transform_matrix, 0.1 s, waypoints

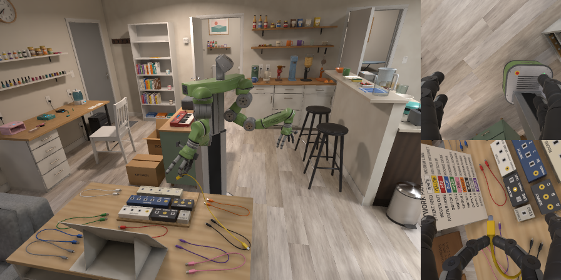R 425 -609 1130, -12 -49 -86, -38 82 -42, 126, tips 18 -84 143, 18 82 143, -18 9 145, -18 -9 145. L 362 385 942, 0 0 -100, 0 -100 0, 126, tips 18 74 147, 18 -74 147, -18 -74 147, -18 74 147. Base. Camera 1320 -1074 1775, -72 54 -43, 61 79 -4
right matrix: -0.916 -0.384 -0.120 0.425 -0.281 0.824 -0.493 -0.609 0.288 -0.417 -0.862 1.130; gripper: 0.126; thumb: 0.018 -0.084 0.143; index: 0.018 0.082 0.143; middle: -0.018 0.009 0.145; ring: -0.018 -0.009 0.145
left matrix: 1.000 -0.001 -0.001 0.362 -0.001 -1.000 0.000 0.385 -0.001 0.000 -1.000 0.942; gripper: 0.126; thumb: 0.018 0.074 0.147; index: 0.018 -0.074 0.147; middle: -0.018 -0.074 0.147; ring: -0.018 0.074 0.147
base: 0.000 0.000 0.000

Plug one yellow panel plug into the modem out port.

right matrix: -0.990 0.128 0.053 0.334 0.104 0.939 -0.327 -0.661 -0.091 -0.319 -0.943 1.035; index: 0.018 0.083 0.143; middle: -0.018 -0.009 0.136; ring: -0.018 0.008 0.137
base: 0.000 0.000 0.001
